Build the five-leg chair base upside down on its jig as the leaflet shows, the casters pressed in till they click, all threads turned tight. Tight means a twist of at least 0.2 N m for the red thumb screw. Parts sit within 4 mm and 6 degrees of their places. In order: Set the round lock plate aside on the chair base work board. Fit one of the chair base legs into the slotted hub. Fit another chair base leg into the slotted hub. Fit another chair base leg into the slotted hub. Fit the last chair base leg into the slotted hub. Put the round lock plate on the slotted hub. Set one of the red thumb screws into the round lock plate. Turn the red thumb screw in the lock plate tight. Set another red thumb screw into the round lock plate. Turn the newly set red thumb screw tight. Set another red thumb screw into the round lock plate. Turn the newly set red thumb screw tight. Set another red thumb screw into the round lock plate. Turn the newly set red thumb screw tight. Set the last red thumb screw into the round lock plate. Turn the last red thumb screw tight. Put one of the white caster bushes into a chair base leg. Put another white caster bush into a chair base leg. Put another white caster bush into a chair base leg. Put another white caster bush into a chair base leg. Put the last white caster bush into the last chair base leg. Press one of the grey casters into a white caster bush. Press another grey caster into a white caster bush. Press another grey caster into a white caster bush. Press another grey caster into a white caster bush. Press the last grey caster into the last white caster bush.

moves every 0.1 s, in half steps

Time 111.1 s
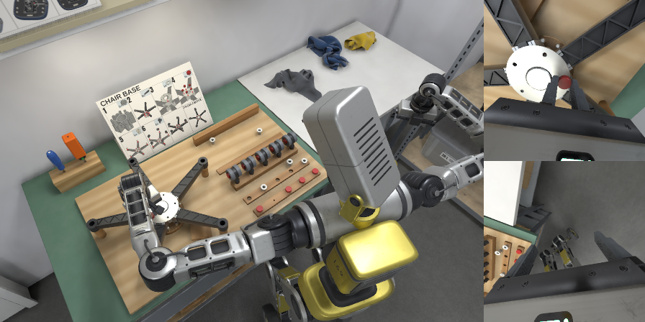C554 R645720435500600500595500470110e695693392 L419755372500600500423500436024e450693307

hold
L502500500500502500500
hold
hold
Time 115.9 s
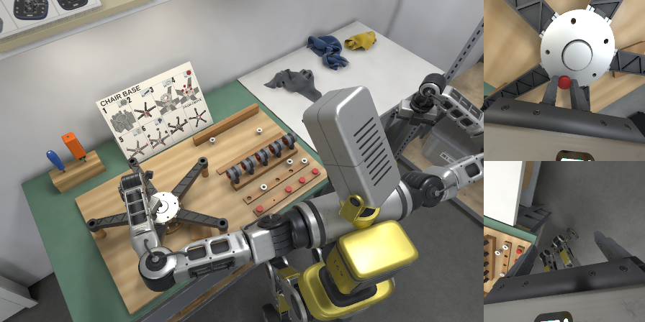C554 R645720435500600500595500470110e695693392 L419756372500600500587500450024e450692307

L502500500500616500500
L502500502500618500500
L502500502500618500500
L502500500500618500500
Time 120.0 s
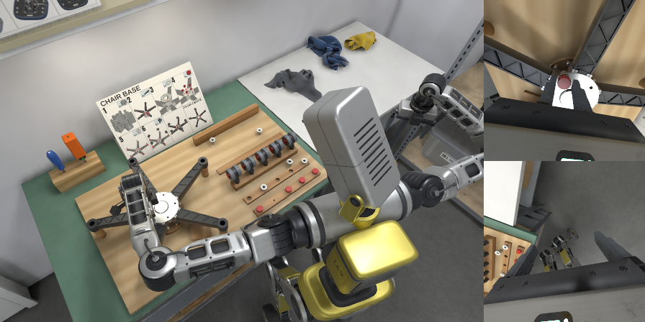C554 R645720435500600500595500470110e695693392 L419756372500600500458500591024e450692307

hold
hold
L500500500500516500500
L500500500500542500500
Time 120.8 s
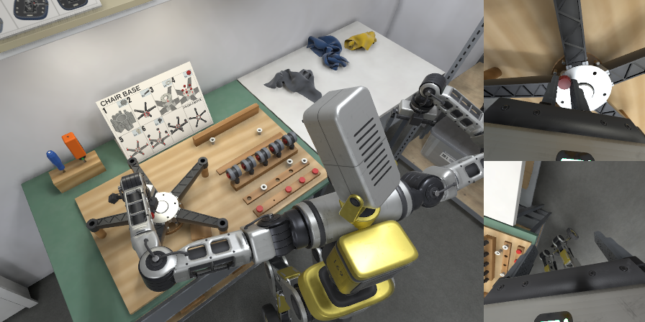C554 R645720435500600500595500470110e695693392 L419756372500600500526500597023e450692307

L500500500500610500500
L500500500500610500500
L500500500500612500500
L500500502500612500500
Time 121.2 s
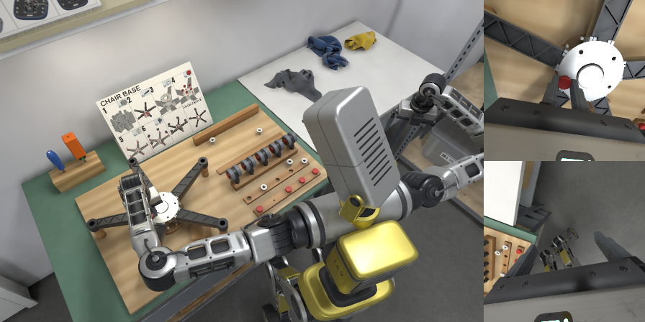C554 R645720435500600500595500470110e695693392 L419756372500600500589500545023e450692307

L500500502500610502500
L500500502500610502500
L500500500500612500500
L502500500500612500500
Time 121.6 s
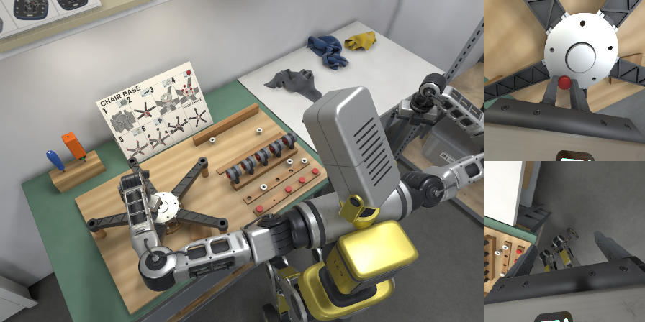C554 R645720435500600500595500470110e695693392 L419756372500600500593500463024e450692307

L502500500500612500500
L500500500500614500500
L500500500500614500500
L500500500500612500500
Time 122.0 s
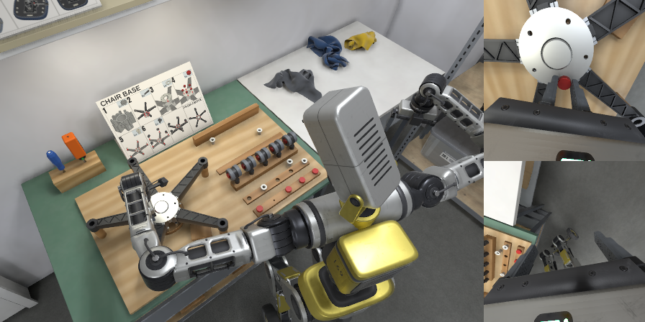C554 R645720435500600500595500470110e695693392 L419756372500600500534500406025e450692307

L500500500500612500500
L500500500500612500500
L500500502500598500500e498506498
L500500502500572500500
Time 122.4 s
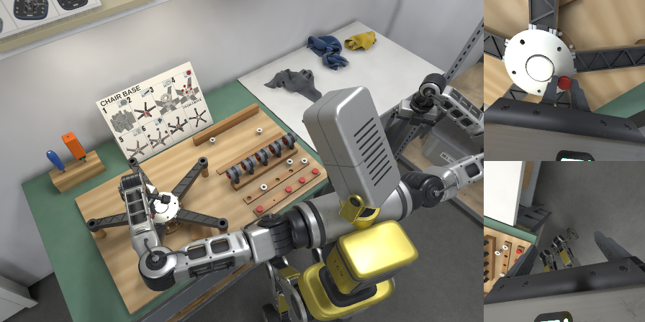C554 R645720435500600500595500470110e695693392 L419756372500600500457500410025e450693307

L500500502502544500500
hold
hold
L502500500500502500500
hold
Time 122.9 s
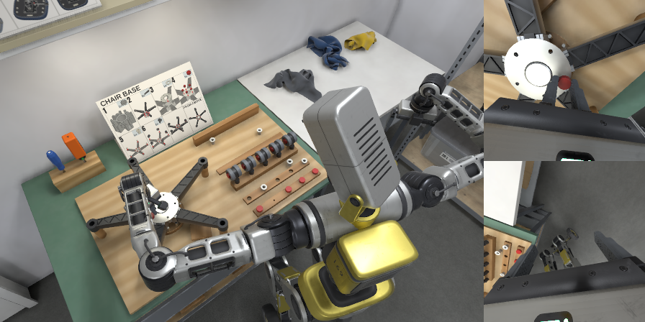C554 R645720435500600500595500470110e695693392 L419756372500600500440500420024e450692307

L502500500500502500515
hold
hold
L498500500
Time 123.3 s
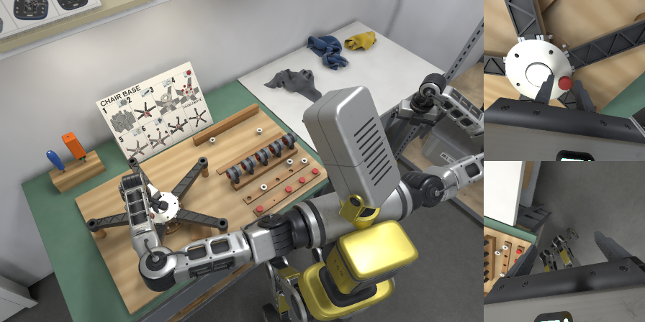C554 R645720435500600500595500470110e695693392 L419756372500600500440500420039e450692307

L498494500
L500486500
L512478503500496500500
L531472512500492500500
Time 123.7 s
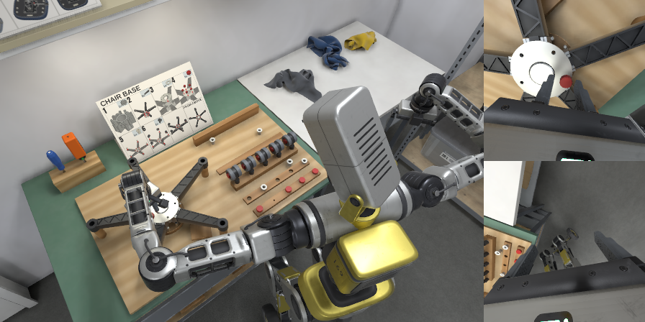C554 R645720435500600500595500470110e695693392 L421752373500600500441500419039e450692307

L558472523500486500500
L583478530500480500500
L602486538500476500500
L616492544500474498500
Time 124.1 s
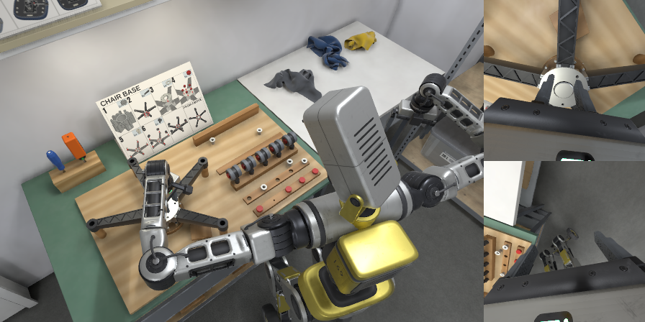C554 R645720435500600500595500470110e695693392 L441748380499600500455500411039e450692307

L622494546500472498500
L625496547500470498500
L625498547500470500500e488554573
L624500546500470500500
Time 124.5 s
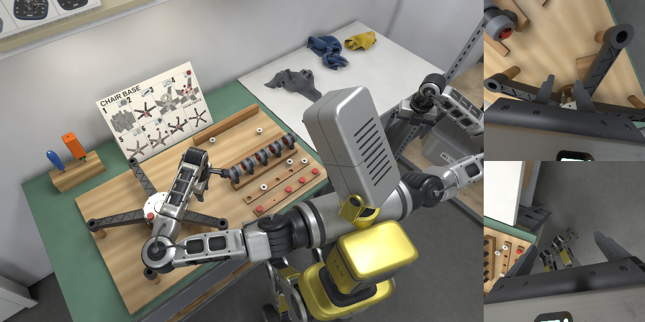C554 R645720435500600500595500470110e695693392 L468747390499600501475500403039e447702319

L624500546500470498500
L624504544498470498500e511552614
L624504546498470498500e519526619
L624504546500470498500e526498620
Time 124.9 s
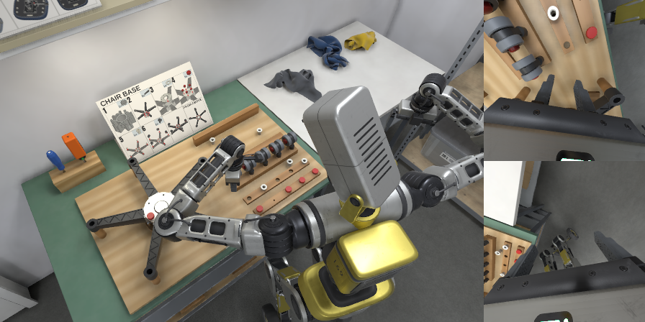C554 R645720435500600500595500470110e695693392 L496748400500600500498500400039e449712344

L624506546500470500500e534482621
L624508544500470500500e548474622
L624510546500470498500e561486616
L624512546500470498500e574490609
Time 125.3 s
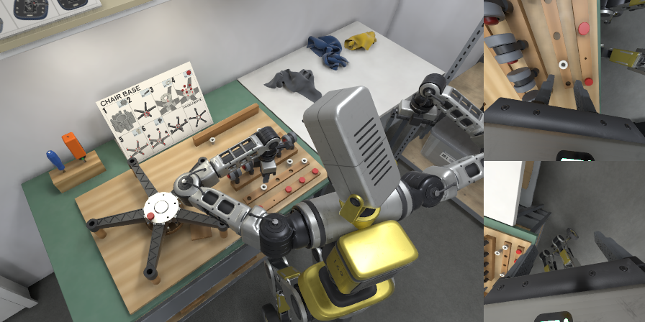C554 R645720435500600500595500470110e695693392 L523750410499600500520500402039e460709371

L624514546502470498500e585488600
L624516546502470498500e594494589
L622520544500470498500
L622524546500470498500
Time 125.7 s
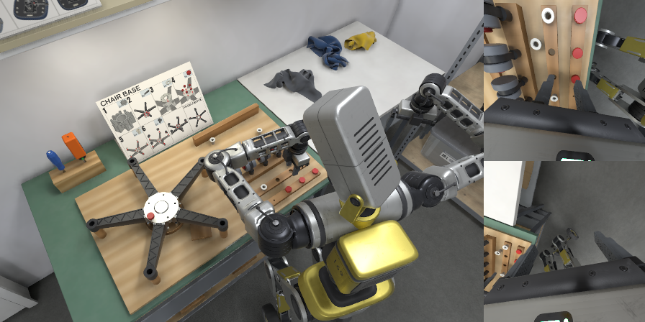C554 R645720435500600500595500470110e695693392 L550753420499600500541500409039e481707392

L614528543500472498500
L598528537500476498500
L577532529502482496500
L556534523502486496500
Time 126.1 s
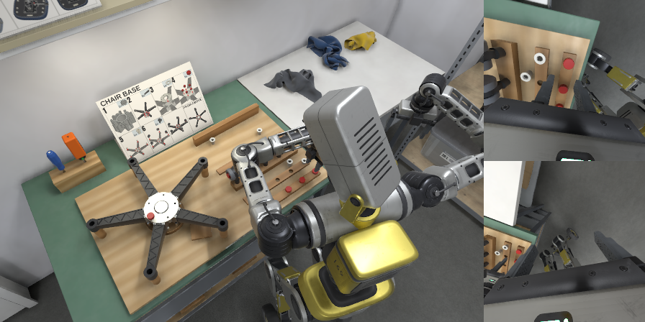C554 R645720435500600500595500470110e695693392 L570760427499600500555501417039e502711400

L535530514500490498500
L517526508
L508516503
L502506502
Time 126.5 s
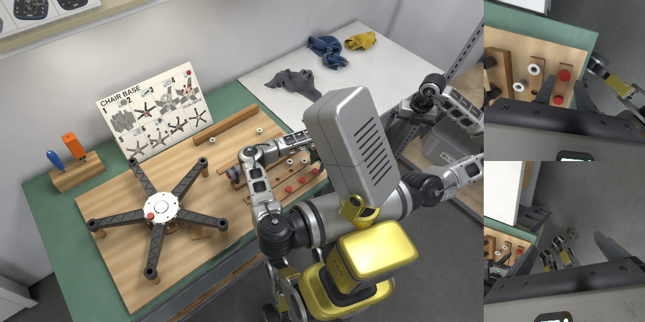C554 R645720435500600500595500470110e695693392 L574764428499600500558500419039e508713401

hold
hold
hold
Re502492496 L500504498
L500512498
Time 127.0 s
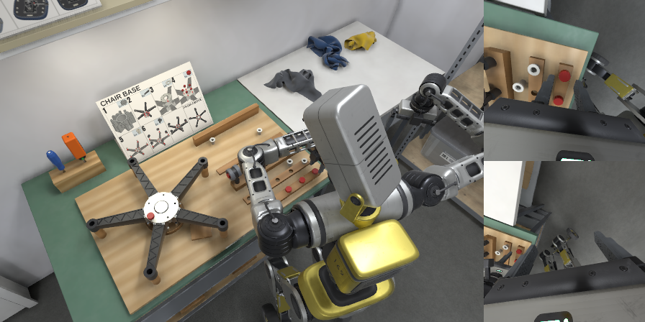C554 R645720435500600500595500470110e696692391 L574765428500600500558500419039e508713401

L500524500500498500500
L498532500
L500526500
L500518500
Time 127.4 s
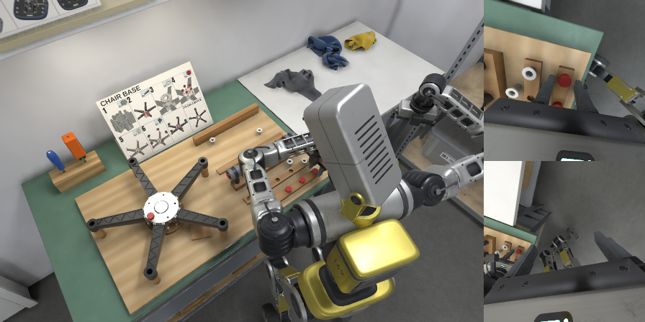C554 R645720435500600500595500470110e696692391 L574771428500600500559500419039e508716400

L500510500
L500506500
hold
hold
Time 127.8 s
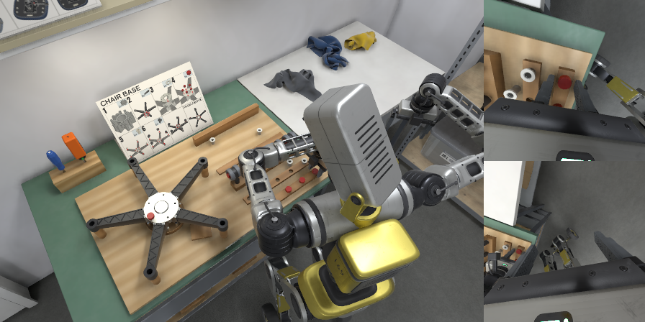C554 R645720435500600500595500470110e696692391 L574772428500600500559500419039e508717400

L500500500500500498495
hold
L500500500500500500495
hold
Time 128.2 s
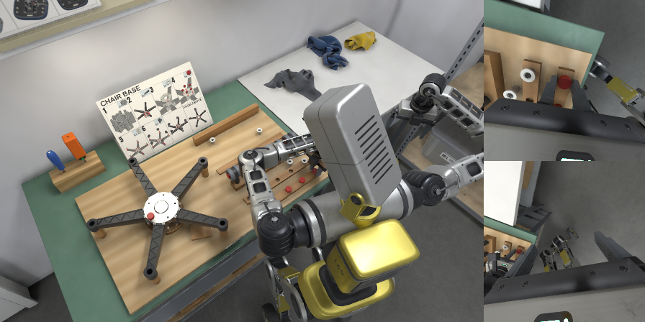C554 R645720435500600500595500470110e696692391 L574772428500600500559500419029e507717399

L500500500500500500495
hold
L500498500500500500495
hold
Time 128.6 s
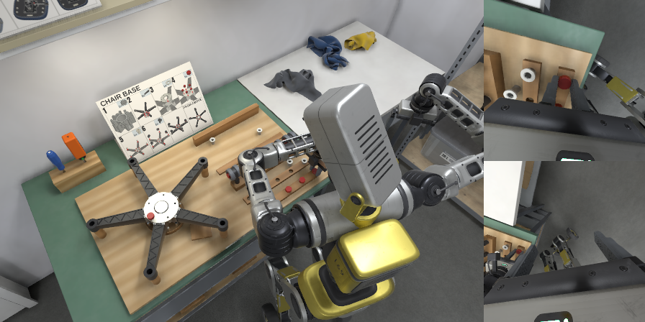C554 R645720435500600500595500470110e696692391 L574772428500600500559500419024e507717399

L500500500500500500495
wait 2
L500494500
L500484500
L498470500
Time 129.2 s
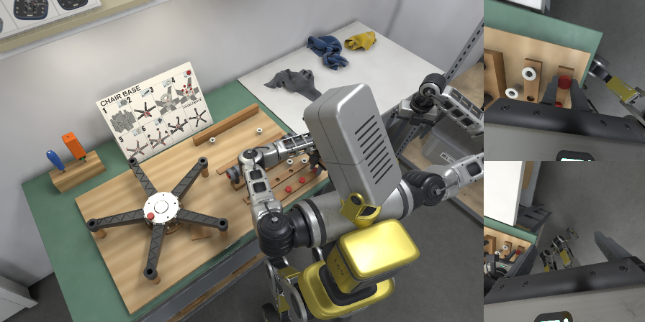C554 R645720435500600500595500470110e696692391 L574770428500600500559500419024e507716400

L494458499500498500500
L480448496500486500500
L461446489500472502500
L440452483500458500500
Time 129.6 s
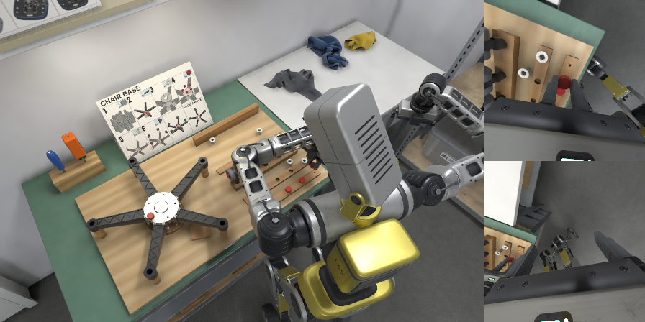C554 R645720435500600500595500470110e696692391 L568758427500600501570500429024e503712400

L424460479498446500500
L412466476498438500500e421490471
L404472473498432500500e414472464
L400476472498430502500e412470456
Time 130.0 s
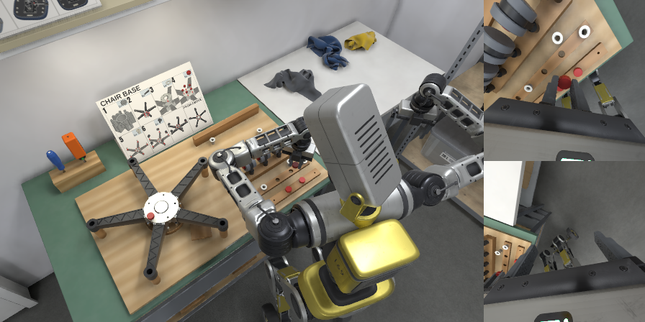C554 R645720435499600500595500470110e696692391 L548751421500600501595500470024e485708393

L402480473498430502500e417478448
L402484475500430500500
L400486474500430500500
L400488472498430500500
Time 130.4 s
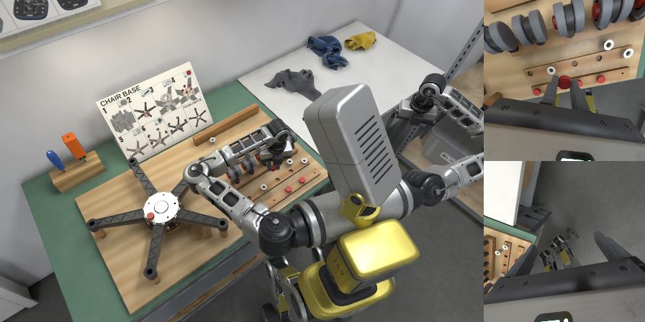C554 R645720435499600500595500470110e696692391 L526747415500600501597499524024e467705380

L402490473498430500500
L402492475500430502500
L402492473500432502500
L402494473500432500500
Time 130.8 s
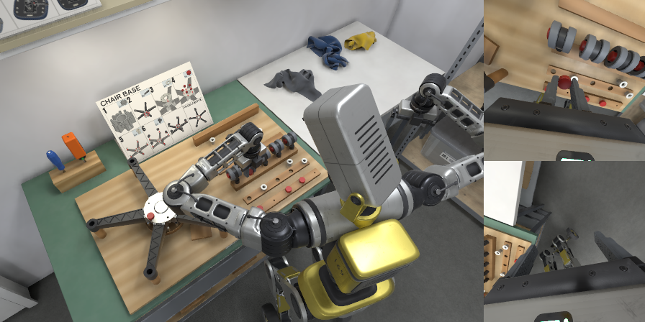C554 R645720435499600500595500470110e696692391 L504746410500600501572500570024e454704362

L402494475500430500500
L400496474498430500500
L400496474500430500500
L402498473500430500500e483480420
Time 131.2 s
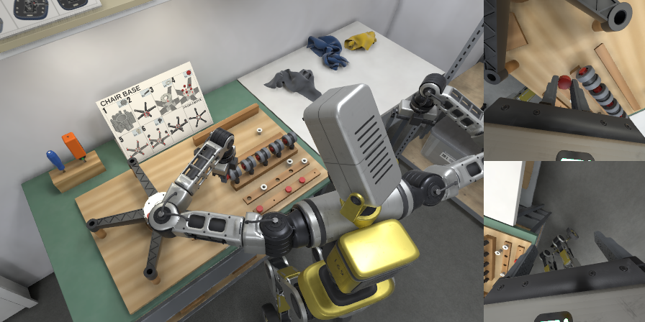C554 R645720435499600500595500470110e696692391 L482745404500600500525499597024e448702343

L402498473500430500500
L402498475500432502500
L400500474500432502500
L400502472500430500500
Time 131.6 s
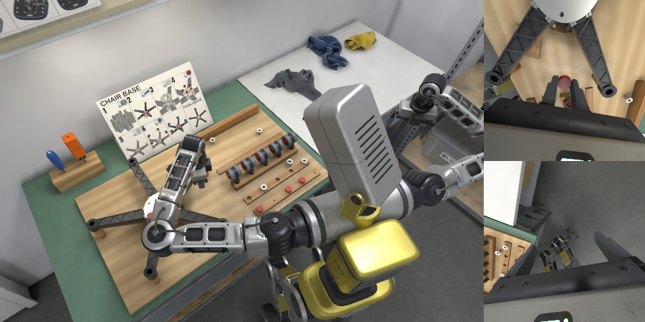C554 R645720435500600500595500470110e696692391 L460745398500600500472500596024e446699329

L402502473500430500500
L402502475500432502500
L400504474500432502500
L400506472500430500500
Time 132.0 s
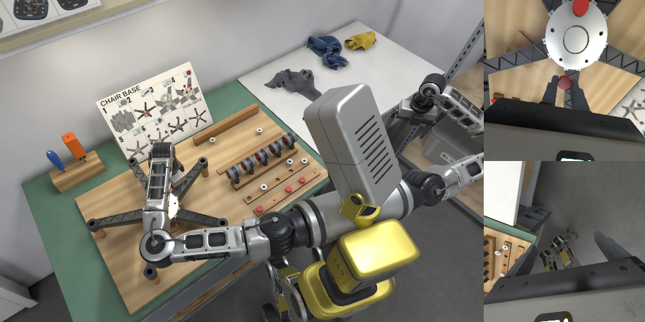C554 R645720435500600500595500470110e696692391 L438745392500600500426500568024e447697321

L404508473500432500500
L414508478500440502500
L428508482500448502500
L443510485500460502500
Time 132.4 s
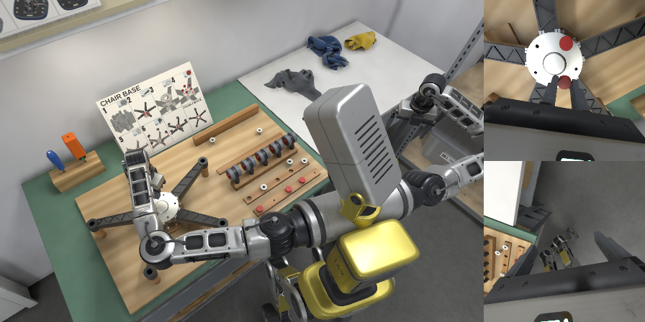C554 R645720435500600500595500470110e696692391 L421747388500600500406500533024e447697320

L457512489500470500500
L471510493500480500500
L484508496500488502500
L494506499
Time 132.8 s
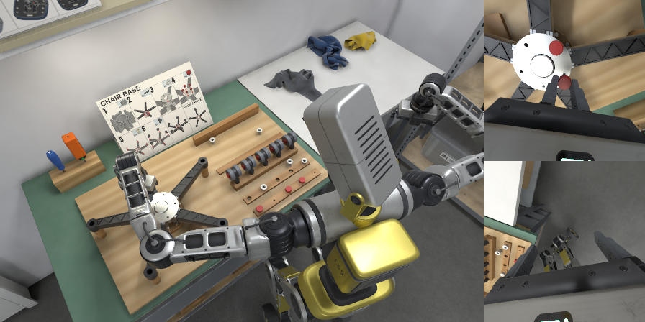C554 R645720435500600500595500470110e696692391 L414749386500600500401500516024e447698321

hold
hold
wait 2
L500502500500500498500
L500506502
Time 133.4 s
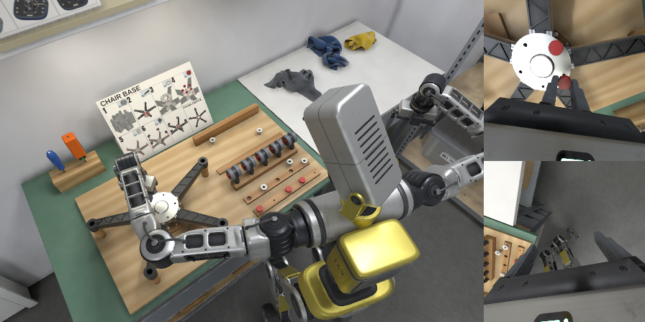C554 R645720435500600500595500470110e696692391 L414750386500600500401500516024e447698322

L502510502
L502512500
L500514500
L500514500
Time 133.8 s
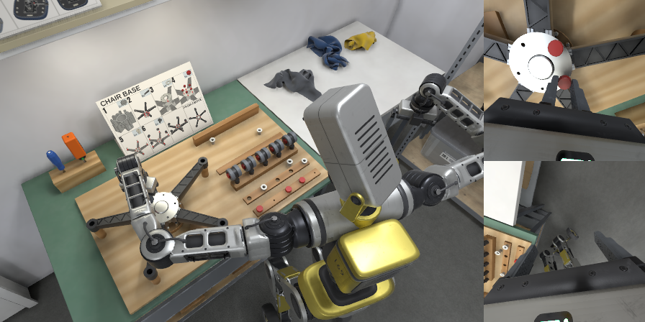C554 R645720435500600500595500470110e696692391 L414753386500600500401500516024e447699322

L500512500
L500506500
L500504500
hold
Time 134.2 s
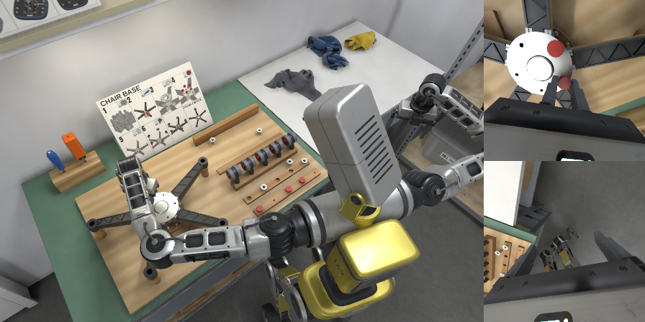C554 R645720435500600500595500470110e696692391 L414754386500600500401500516024e447699322

hold
hold
hold
L500500500500500500490
L500500500500504500500
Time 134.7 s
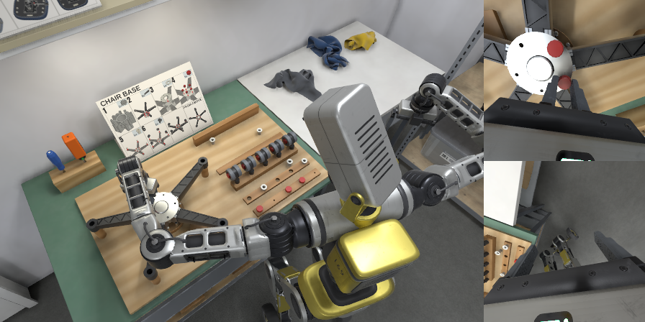C554 R645720435500600500595500470110e696692391 L414754386500600500401500516024e447699322

L500502500500526500500
L500504500500554500500
L498506500500582500500
L498504500502600500500
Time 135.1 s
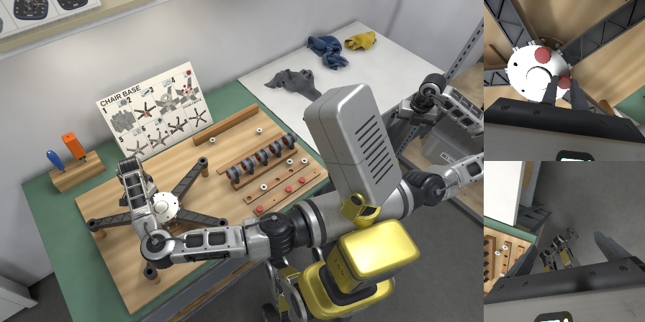C554 R645720435499600500595500470110e696692391 L415755386500600500420500560024e447699322

L498504500502608500500
L498504500500610500500
L498504502500608502500
L498504502502608502500
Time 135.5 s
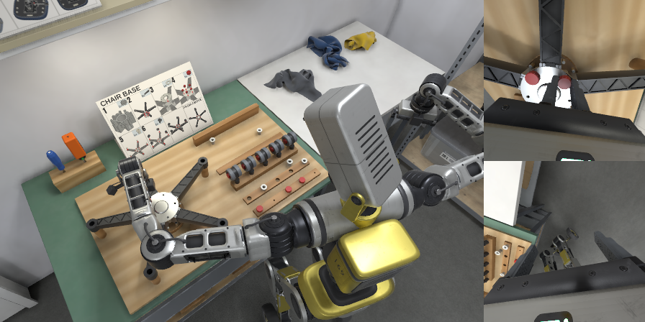C554 R645720435499600500595500470110e696692391 L415755386500600500490500600024e447699322

L498504502502610500500
L498504502500610500500e498494500
L498504502500610500500
L498504502502608500500
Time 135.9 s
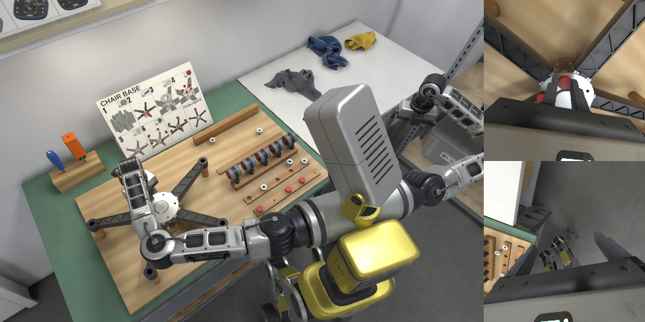C554 R645720435499600500595500470110e696692391 L415755386500600500568500574024e447699322

L498504502502608500500
L498504502500610500500
L498504502500610500500
L498504502502610500500
